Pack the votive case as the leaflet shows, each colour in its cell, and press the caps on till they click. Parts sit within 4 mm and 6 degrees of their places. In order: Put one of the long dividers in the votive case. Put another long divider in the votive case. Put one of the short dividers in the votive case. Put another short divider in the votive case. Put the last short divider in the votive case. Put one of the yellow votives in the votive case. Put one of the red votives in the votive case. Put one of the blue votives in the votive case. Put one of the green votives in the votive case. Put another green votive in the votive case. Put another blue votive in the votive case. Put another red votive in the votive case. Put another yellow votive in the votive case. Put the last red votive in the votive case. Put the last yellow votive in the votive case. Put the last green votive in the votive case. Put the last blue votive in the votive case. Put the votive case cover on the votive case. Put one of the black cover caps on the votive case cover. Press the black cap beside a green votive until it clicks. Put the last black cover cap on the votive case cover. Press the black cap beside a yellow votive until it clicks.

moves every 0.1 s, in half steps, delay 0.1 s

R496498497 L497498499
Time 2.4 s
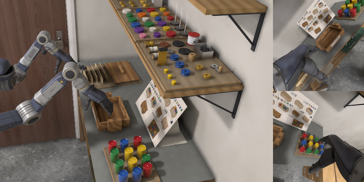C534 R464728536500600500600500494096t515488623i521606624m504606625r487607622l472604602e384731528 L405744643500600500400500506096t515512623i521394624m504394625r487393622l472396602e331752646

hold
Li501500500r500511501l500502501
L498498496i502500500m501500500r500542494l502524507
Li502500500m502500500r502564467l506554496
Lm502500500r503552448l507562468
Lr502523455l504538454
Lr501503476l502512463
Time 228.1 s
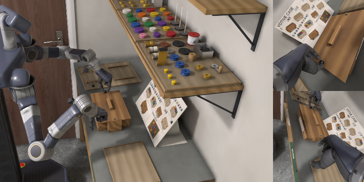C534 R460767555500600500548500588042t515508624i515586626m507543574r490540566l479539560e400767504 L463777651500600500405500532010t515470624i516435626m507455563r490457556l478458551e387748714

Lt500502500m500501509r500502507l501502506
Lm500500503
Lt500495500i500505500m500499505r500500506l501501505
Lt500495500
Lt500495500i500506500
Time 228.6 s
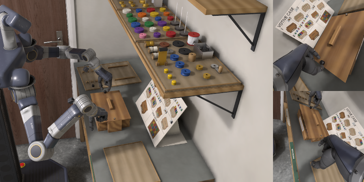C534 R460767555500600500548500588042t515508624i515586626m507543574r490540566l479539560e400767504 L463776651500600500405500531012t515473624i516434626m507457571r490460564l479461558e388748714

Lt500496500i500506500
Lt500496500i500506500
Lt500496500i501506500
Lt500496500i501506500
Lt500496500i501506499
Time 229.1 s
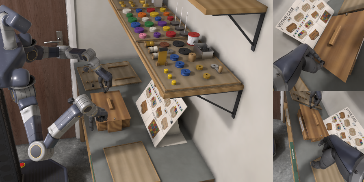C534 R460767555500600500548500588042t515508624i515586626m507543574r490540566l479539560e400767504 L463776651500600500405500531001t515465624i516443626m507456574r490460566l479461559e388748714

Lt500496500
Lt500496500
Lt500495500i500501500
L498506501t500497499i500502499
L498512501t501486495i502514495m500500498r500500498l500500499e495500504
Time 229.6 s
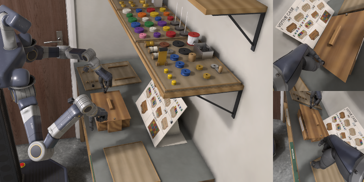C534 R460767555500600500548500588042t515508624i515586626m507543574r490540566l479539560e400767504 L463776651500600500405500531000t515461625i517448625m507456574r490460566l479461559e388748714

L496514502t503474488i505526487m500500497r500500497l500500497e496502502
L496520502t504470485i506530484m500500497e496508500
L496526502t503476489i505524488m500500497r500500497
L497532504t503481493i504519492m500500497r500500497l501499498
L497532504t502487495i502513495m500500497
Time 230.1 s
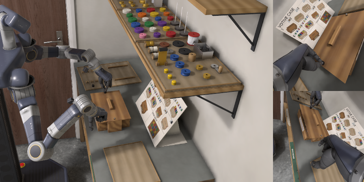C534 R459767554500600500548500588042t515508624i515586626m507543574r490540566l479539560e400767504 L463777650501600500405502531000t514459624i517450625m507456571r490460563l479461557e387748715

Lt501493498i501507498r500499498l500499498
Lm499500500r500499500l499500500
Lm500500501l500500501
L497528504t502494498i501507498m500500502r500500502
L497512504t501499499i500501499m500500502l501500502
L497498504t501508500i499489501m500500504r500500502l500500502
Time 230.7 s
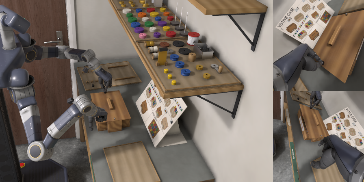C534 R459767554500600500548500588042t515508624i515586626m507543574r490540566l479539560e400768504 L463777651501600500405501531000t514459624i517449625m506456570r490459562l479460556e387748715

Lt501514500i499485500m500500504r499500502
L496504502t501512500l500500502
L496512500i498484498m500500502r500500502
L496514500i499493499
L497510499i499498500l500501501
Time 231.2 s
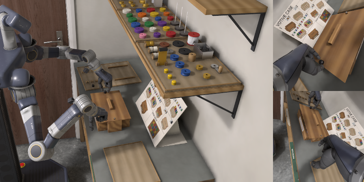C534 R460767555500600500548500588042t515508624i515586626m507543574r490540566l479539560e400767504 L463779651500600500405500531014t515473624i515431625m506456574r490459565l479460559e387749715

Lr500501501
hold
Li500501500
Lt499497500i500504500
Lt500496500i501505500
L498500501i501505500
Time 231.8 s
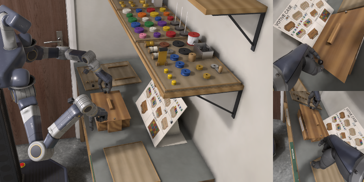C534 R460767555500600500548500588042t515508624i515586626m507543574r490540566l479539560e400767504 L463780651500600500405500531012t515472624i515434625m506456574r490460566l478461559e387749714

Lt500496500i500505500
Li500505500
Lt500497500i500505500
Lt500499500i500503499
Lt500495499i501507498m500500498r500500499l501500499
Lt501492498i502509497m500500497r500500497l501499497
L496496502
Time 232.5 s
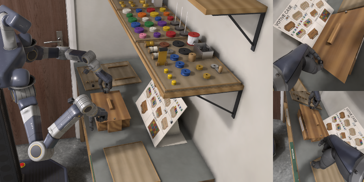C534 R460767555500600500548500588042t515508624i515586626m507543574r490540566l479539560e400767504 L463780651500600500405500531005t515469624i515439626m506456574r490460565l479461559e387749714

L496494502t501491498i502510497m500500497r500500497
L498494501i501510497m500500497r500500497l500500498
Lm500500497l500500498
Lm500500497r500500497l500500498
Lm500500497r500500497l501499498
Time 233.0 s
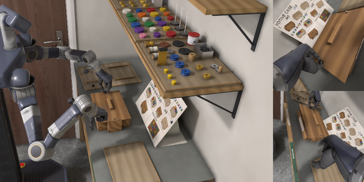C534 R460767555500600500548500588042t515508624i515586626m507543574r490540566l479539560e400768504 L463780651500600500405500531005t515468624i516440626m507456569r490460561l479460555e387749714

Lt500494498i501507498m500500498r500500498l500500499
Lt500498499i500502499m500500501r500500501
L496496500500498500500t500501500i500499500m500500502l500501501
Lt500502500i500498500
L498492501500498500500t500503500i500497500l500500501
L495474504t500505500i499496500
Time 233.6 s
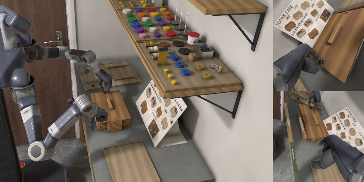C534 R460767555500600500548500588042t515508624i515586626m507543574r490540566l479539560e400767504 L463779651500600500405500530008t515470624i515437626m507456569r490460560l479461554e387749714

L491456513t500506500i499492500m500500502r500500502l500500502
L478458537500508500500t500505500i500494500e476480525
L465470561500518500500m500500502r500500502e449490537
L456484581500524500500m500500502r500500502l500500502e429506538
L453496587500526500500m500500502r500500502e422514532
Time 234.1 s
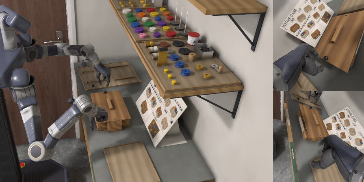C534 R460767554500600500548500588042t515508624i515586626m507543574r490540566l479539560e400768504 L459771658500600500407500536018t515476624i515430626m507456571r490460562l478461556e382745719

L452500589500528500500m499500502r500500502e422516526
L451500588500530500500m499500502r500500502l501500502e429514518
L453504587501530502500e435514513
L454512586501528502500m500500501e443514507
L457526578500522500500e450518502
